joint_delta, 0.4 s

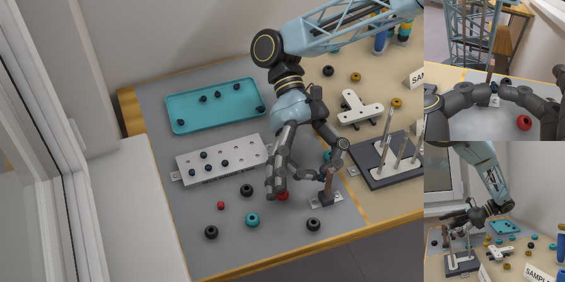R joints 13 71 49 89 -13 100 -58, 501 208 848, -93 -6 -37, -13 98 16, 7, tips 0 -16 158, 30 95 176, 0 14 161, -30 94 177. Torso joints 448. Base. Camera -47 462 1715, 62 -6 -78, -19 -98 -8

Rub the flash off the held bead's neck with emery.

R508476509512514510505493t500510493i500500500m500483490r500500500 B500500500
